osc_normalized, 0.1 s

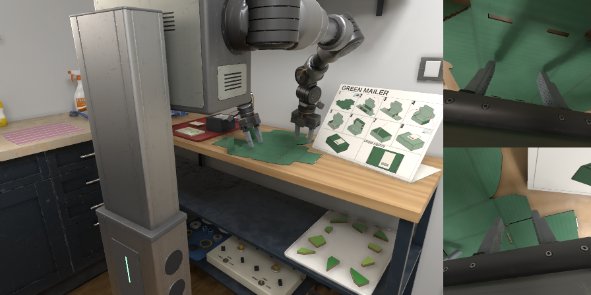R 650 -137 49, 19 11 -98, -12 -98 -13, 47. L 564 47 27, 0 -34 -94, 100 -1 0, 71. Base. Camera -509 -540 429, 77 55 -33, 58 -82 -3

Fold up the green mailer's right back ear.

[0.006, -0.004, -0.045, -0.022, 0.001, 0.028, 0.14, -0.001, 0.001, -0.030, 0.000, 0.000, 0.000, -0.29, 0.000, 0.000, 0.000]
